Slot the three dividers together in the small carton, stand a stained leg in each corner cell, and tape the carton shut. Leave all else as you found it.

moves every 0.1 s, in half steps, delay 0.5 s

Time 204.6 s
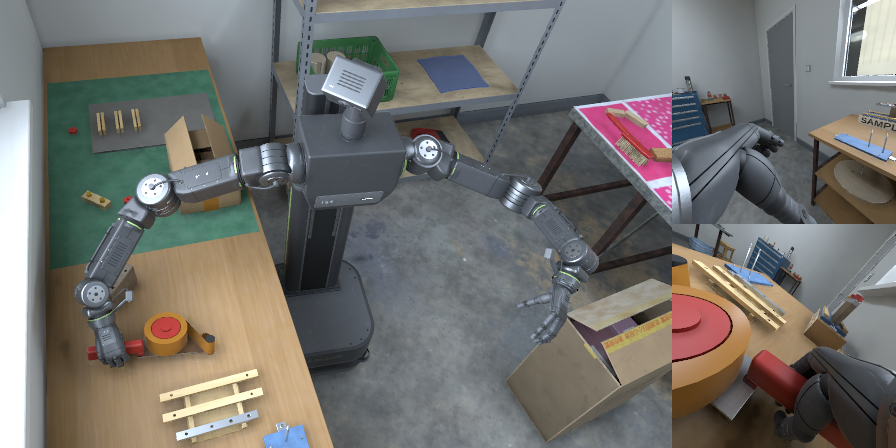C550 R403832399514599490539485409000t504521599i516528589m504528583r492526580l483527577e415768488 L648767407435574482495519598081t512511603i518411604m503410606r489410602l477412586e664760508

R499494497475502505500
R499496497482502505500t501496502i499497495l503498496
R500498500t504498502i499497495l503498495
Rt507500501i499496494l502498495
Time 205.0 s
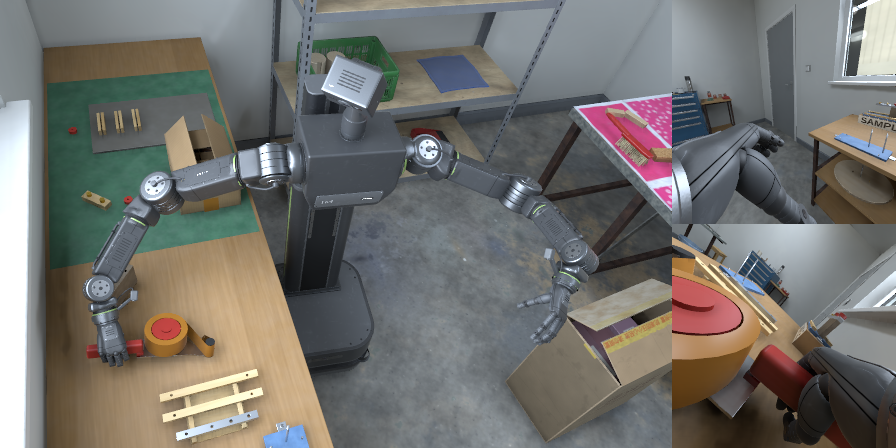C550 R403832397510594466539465415000t494525595i515523584m504529581r492527577l485524573e417775494 L648767407435574482495519598081t512511603i518411604m503410606r489410602l477412586e664760508

Ri499497494l502498495
Rt504503499i499497494l502497494
Rt500504498i499497493
hold
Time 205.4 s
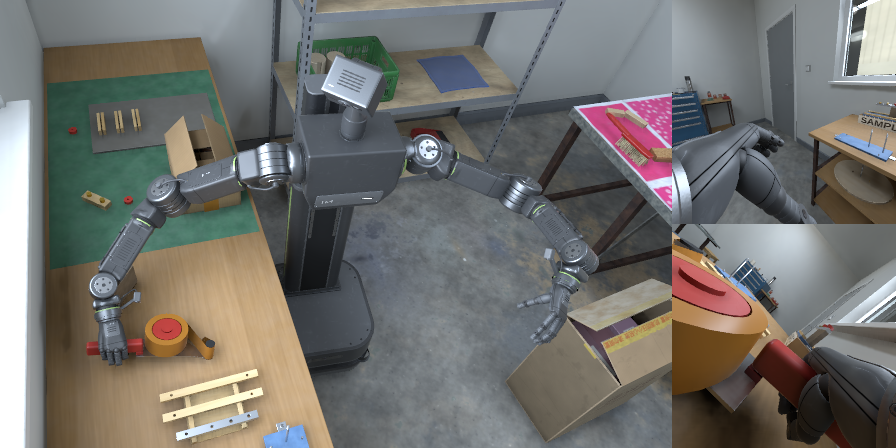C550 R402831396507590456540457419000t495524595i514520579m504529580r492527577l486522571e419780497 L648767407435574482495519598081t512511603i518411604m503410606r489410602l477412586e664760508

hold
Rt492496502i499497495
Rt488495501i499497493
Rt488496499i499497492
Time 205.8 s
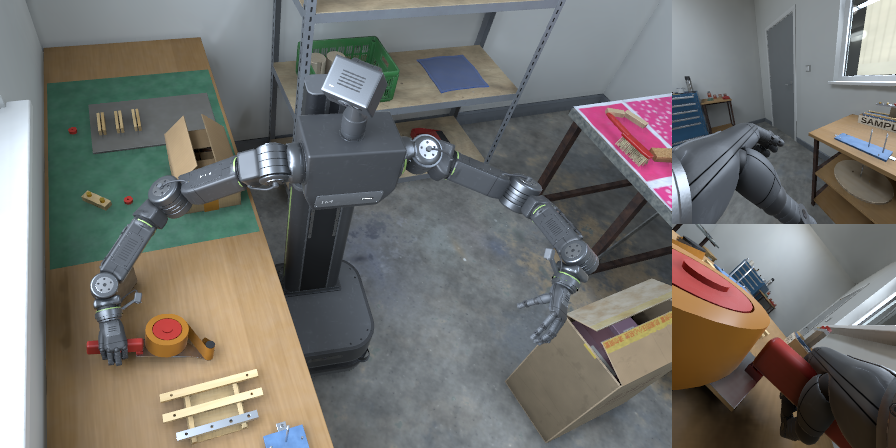C550 R402831396507589455540456419000t500527594i513518574m504529580r492527577l486521568e419781497 L648767407435574482495519598081t512511603i518411604m503410606r489410602l477412586e664760508

Rt492501497i503506502m500496491r500496491l501503499
Rt500505498i504506503m500494489r501495489
Rt506504501i504506502m500495489r501495489l501502499
Rt509501502i502506502m500499492r500497490
Rt509501502i500503499m500500494r500498491
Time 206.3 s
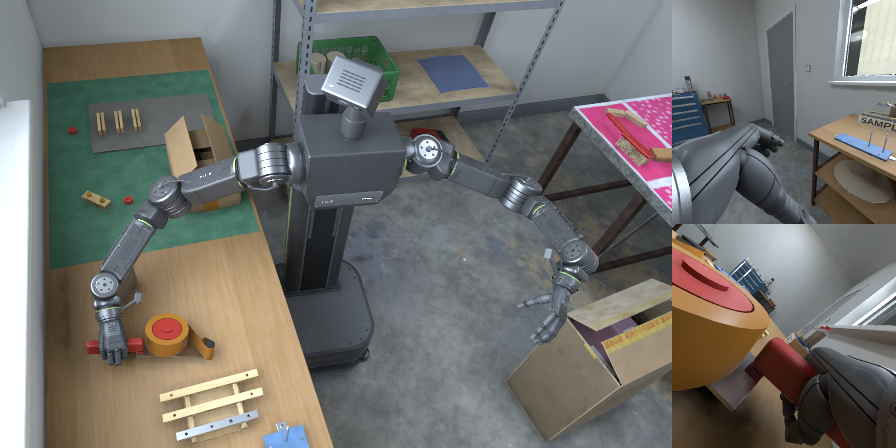C550 R402831396507589455540456419000t490522595i513518572m504529580r492527577l486520567e419781497 L648767407435574482495519598081t512511603i518411604m503410606r489410602l477412586e664760508

Rt508501501i499501496m500500493r499497489
Rt508501500i499499494m500499492r499497489l502501499
hold
Rt497497502i499500495r500500494
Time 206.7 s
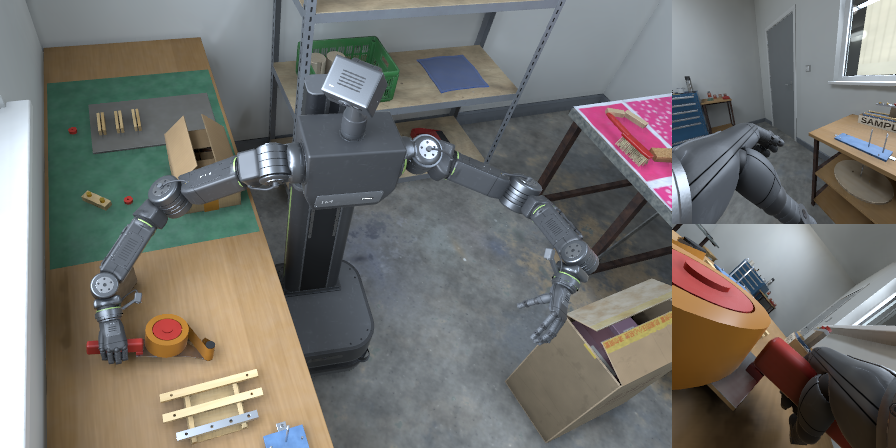C550 R402831396507589455540457419000t493524594i517525574m504524570r493523568l485523567e419781497 L648767407435574482495519598081t512511603i518411604m503410606r489410602l477412586e664760508

Rt493498500i499500494
Rt492501499i498500494
Rt495504497i499499493
Rt497506497
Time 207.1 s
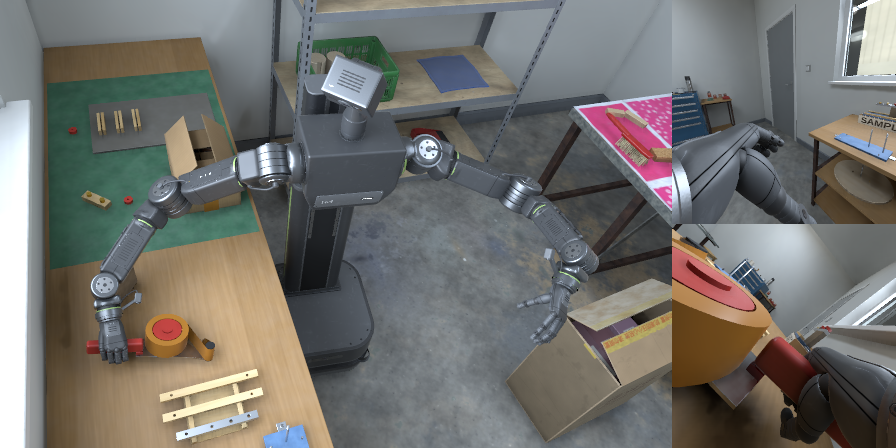C550 R402831396506589455540456419000t502525595i516526571m504524568r493522566l484523567e419781497 L648767407435574482495519598081t512511603i518411604m503410606r489410602l477412586e664760508

Rt499505497
Rt501503498
hold
hold
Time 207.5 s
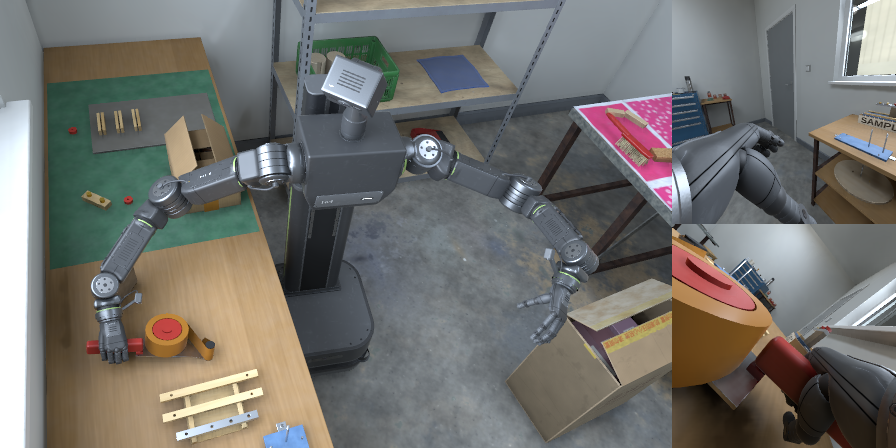C550 R402831396506589455540456419000t495524595i515526569m504524568r493523566l484523567e419781497 L648767407435574482495519598081t512511603i518411604m503410606r489410602l477412586e664760508

hold
Rt500494505i501501496m500502497r500501495l502502498
Rt502492505m500502496r500500493l502500495
Rt505493504l503500494
Rt506498502i500500495l503498492
Rt504504499l504498491
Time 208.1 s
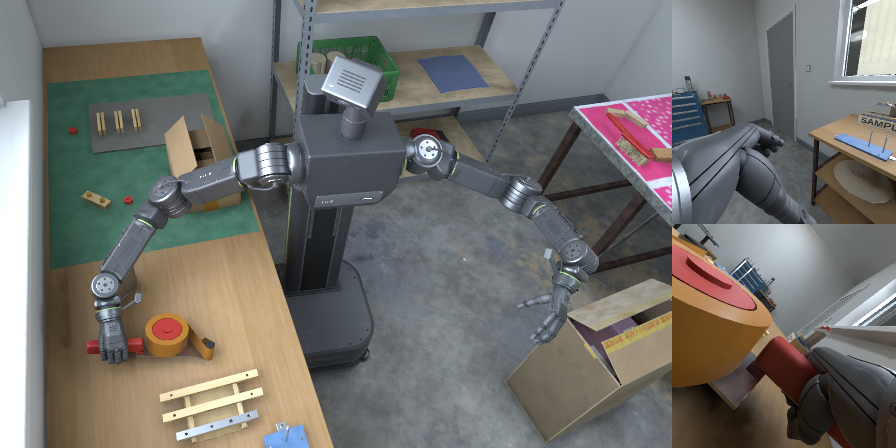C550 R402831396506589455540456419000t495528592i515526569m504524568r493523566l484523567e419781497 L648767407435574482495519598081t512511603i518411604m503410606r489410602l477412586e664760508

Rt500505498r500499493l504497490
Rt496505497
hold
hold
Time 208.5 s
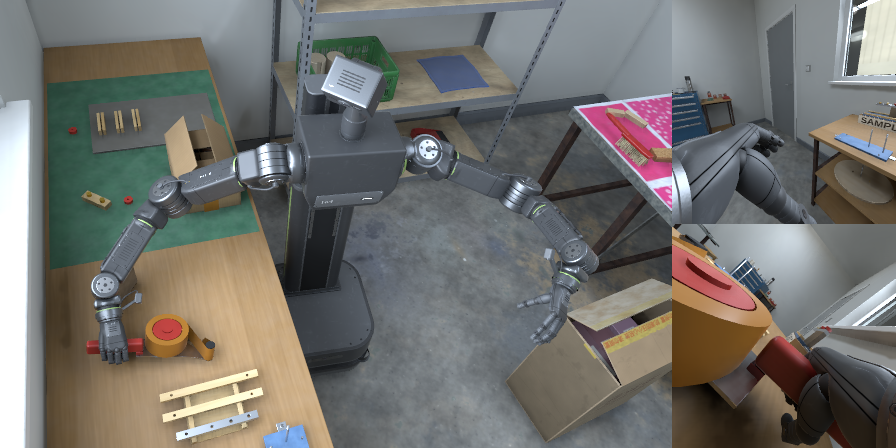C550 R402832396506589455540456419000t499520597i516527570m504525568r493523566l484523565e419781497 L648767407435574482495519598081t512511603i518411604m503410606r489410602l477412586e664760508

hold
hold
hold
hold
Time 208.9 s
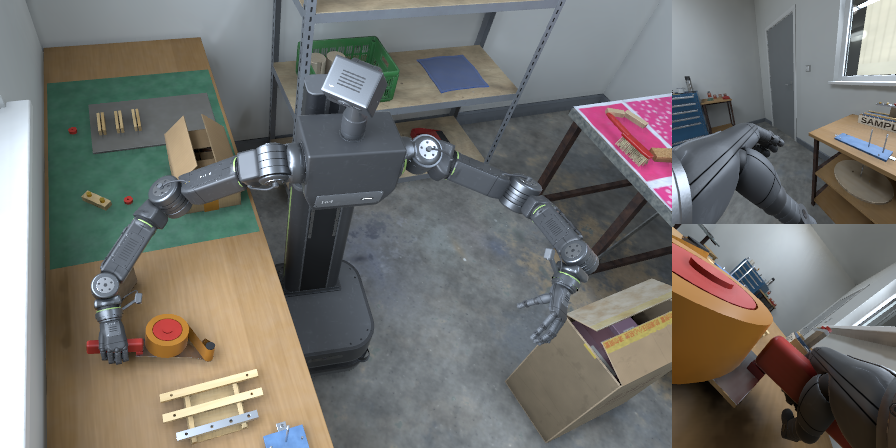C550 R402832396506589455540456419000t497526595i516527569m504525568r493523566l485522564e419781497 L648767407435574482495519598081t512511603i518411604m503410606r489410602l477412586e664760508

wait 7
R501488503
R501480503
R501464503
R501446503
R501426503e478452514
R501404503e475442515
R502388501e475436515
R503378502e481448514
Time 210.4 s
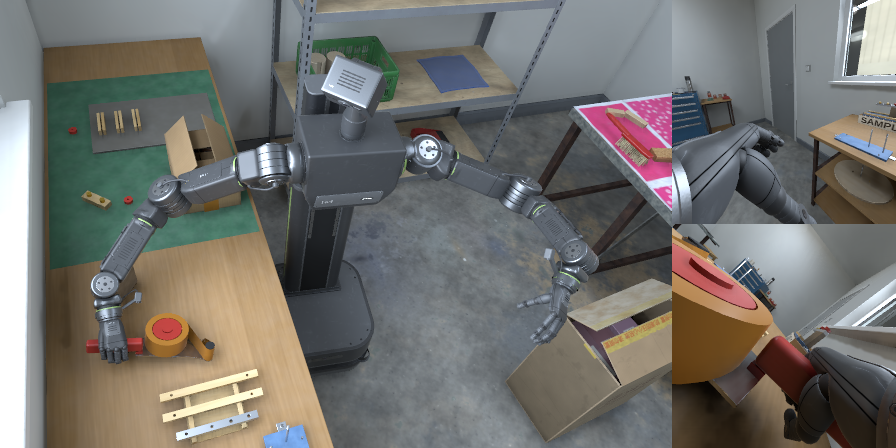C550 R402829396506589455540456419000t497526595i516527569m504525568r493523566l485522564e418780498 L648767407435574482495519598081t512511603i518411604m503410606r489410602l477412586e664760508

R504374501e488462511
R503372502e493478507
R501376503e494482501
R499384504e497492493
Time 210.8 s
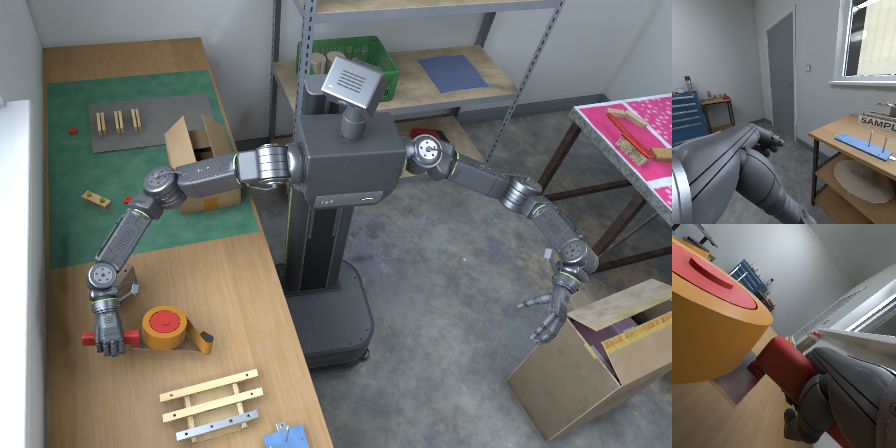C550 R402814396505589455540457419000t497526595i516527569m504525568r493523566l485522564e415772501 L648767407435574482495519598081t512511603i518411604m503410606r489410602l477412586e664760508

R499400504
R499416502
R501438503
R501456503
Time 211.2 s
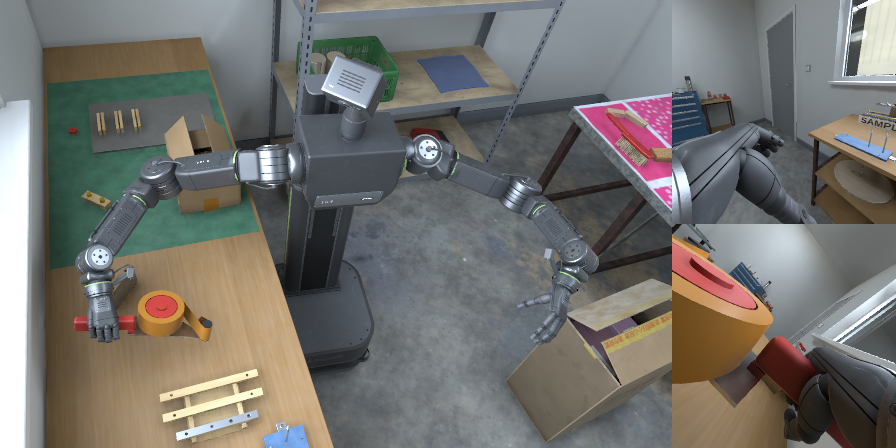C550 R402795396506589455540457419000t497526595i516527569m504525568r493523566l485522564e414768503 L648767407435574482495519598081t512511603i518411604m503410606r489410602l477412586e664760508

hold
R501486503
hold
hold
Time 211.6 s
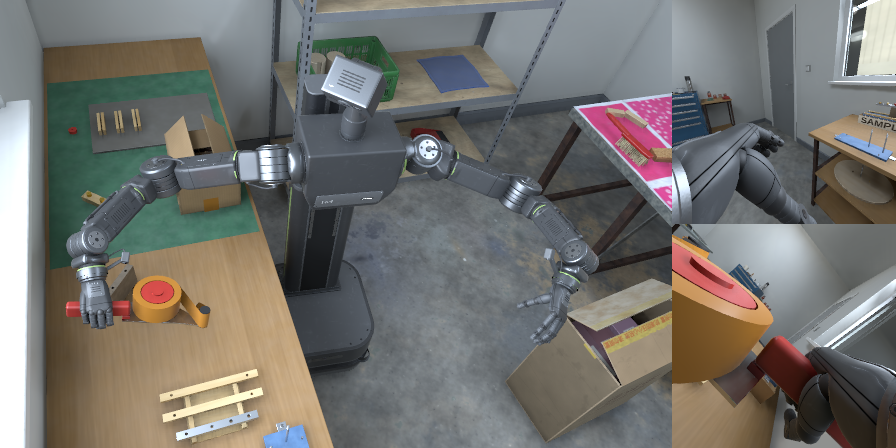C550 R402784396506589455540456419000t497526595i516527569m504525568r493523566l485522564e413766502 L648767407435574482495519598081t512511603i518411604m503410606r489410602l477412586e664760508

hold
hold
hold
R503496502502500497500
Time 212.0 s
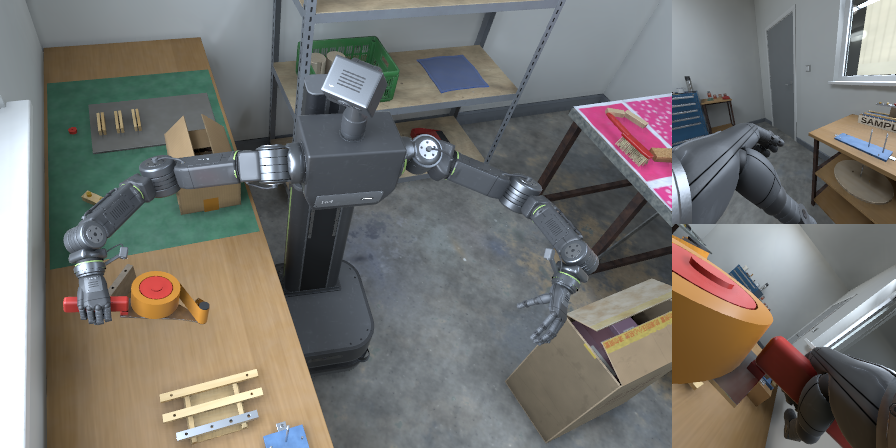C550 R402781396506589455540456419000t497526595i516527569m504525568r493523566l485522564e413766502 L648767407435574482495519598081t512511603i518411604m503410606r489410602l477412586e664760508

hold
hold
R502496504502500497500
hold
hold
R502496504502500497500
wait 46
R509496501501498496500
R519498496499494494500
R540502488497488491500
R560504480495482487500
R584504473494474481500e503504475
R604502469492468480500e501498467
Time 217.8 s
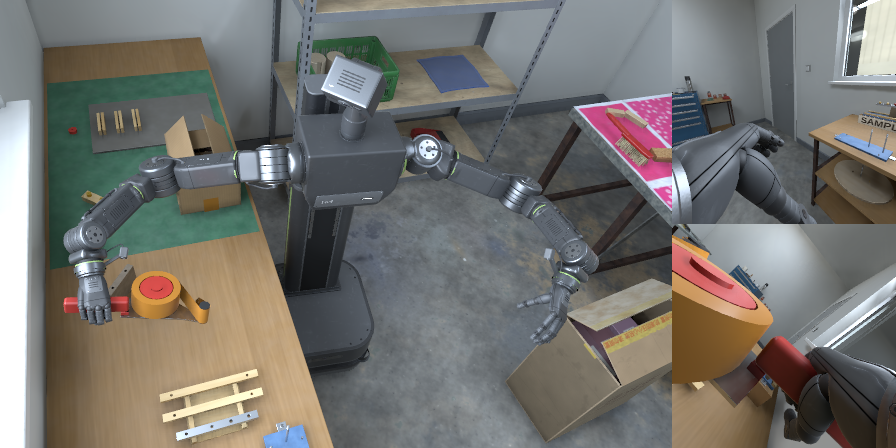C550 R402781396507589455540456419000t497526595i516527569m504525568r493523566l485522564e413766502 L648767407435574482495519598081t512511603i518411604m503410606r489410602l477412586e664760508

R618494467495462479500e501490457
R625484467496460481500e499478448
R625466474501456484500e498462443
R621448483507456490500e497446440
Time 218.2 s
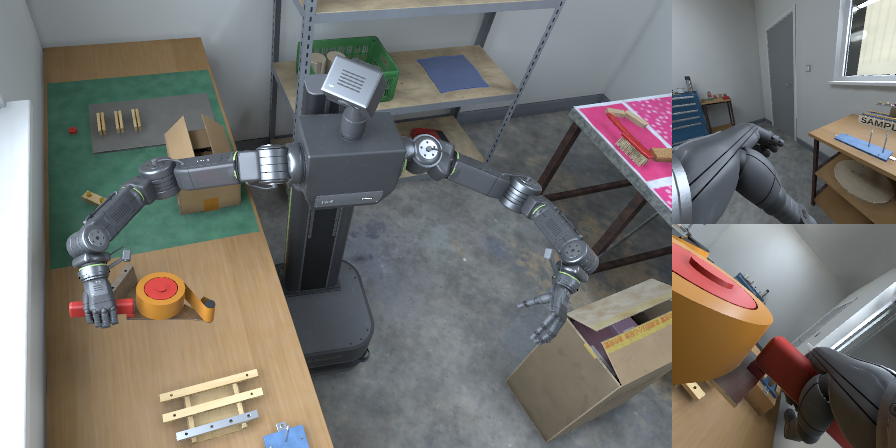C550 R410782393515587453544452424000t497526595i516527569m504525568r493523566l485522564e413767499 L648767407435574482495519598081t512511603i518411604m503410606r489410602l477412586e664760508

R614430503509456497500e498442450
R610422524512458503500
R601424550508460510500
R594432572501464516500
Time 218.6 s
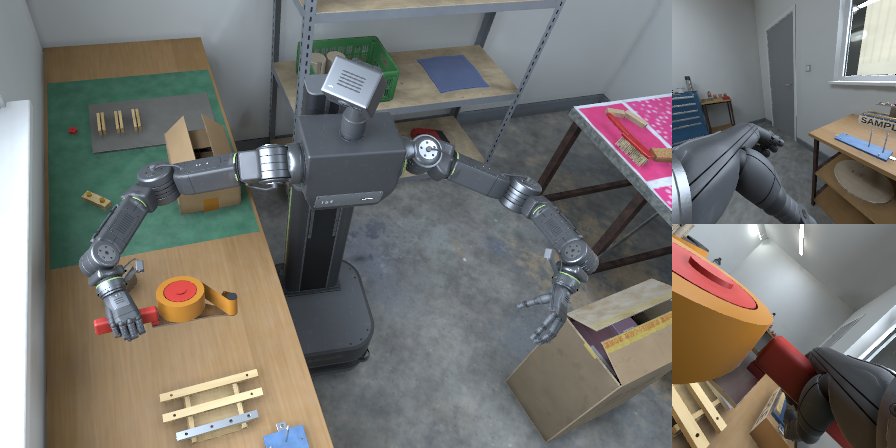C550 R427782388530584455552446435000t497526595i516527569m504525568r493523566l485522564e413765492 L648767407435574482495519598081t512511603i518411604m503410606r489410602l477412586e664760508

R579446579495470518500
R565460579493476517500
R546474563494482513500
R532484546496488509500
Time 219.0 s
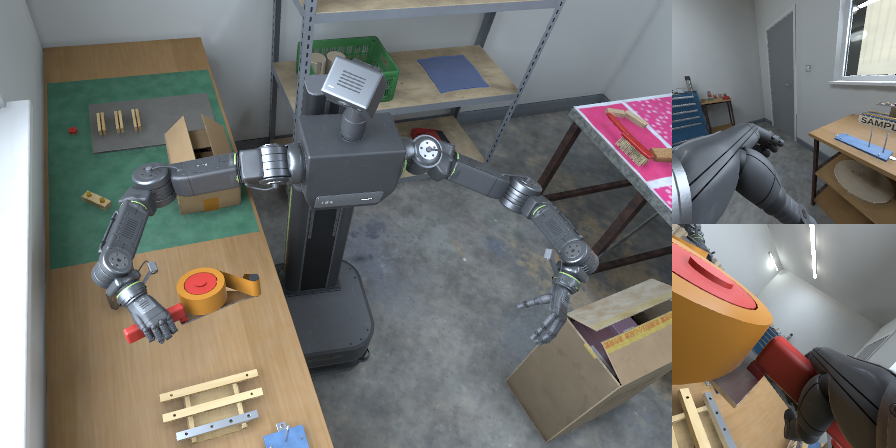C550 R447771389540586467568448448000t497526595i516527569m504525568r493523566l485522564e413758486 L648767407435574482495519598081t512511603i518411604m503410606r489410602l477412586e664760508

R518490527
hold
hold
hold
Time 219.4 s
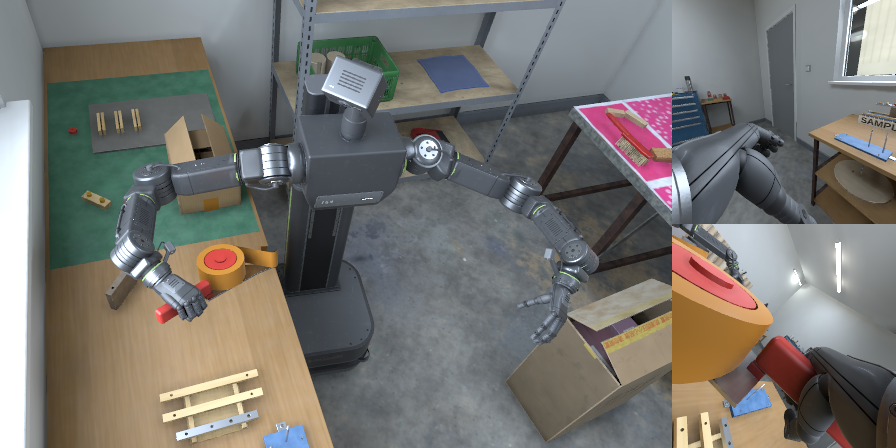C550 R458764401536588469579454460000t497526595i516527569m504525568r493523566l485522564e413762490 L648767407435574482495519598081t512511603i518411604m503410606r489410602l477412586e664760508

R501496506504498501500
hold
hold
R501496503
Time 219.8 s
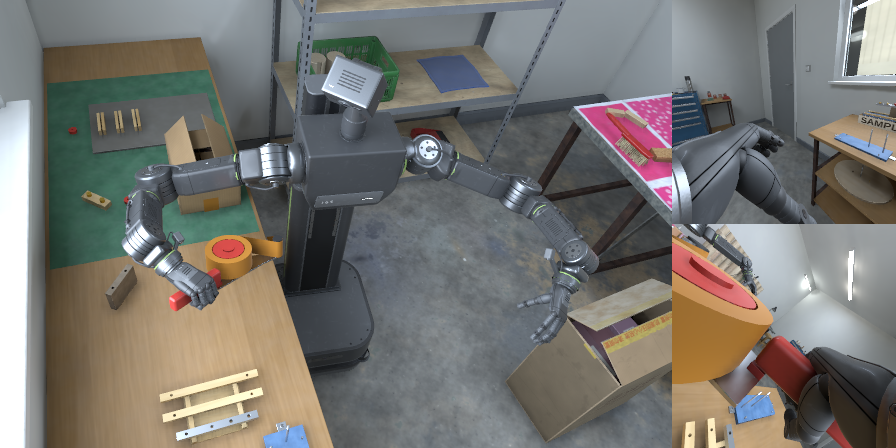C550 R460763403535588468582455464000t497526595i516527569m504525568r493523566l485522564e413763491 L648767407435574482495519598081t512511603i518411604m503410606r489410602l477412586e664760508

hold
hold
hold
hold
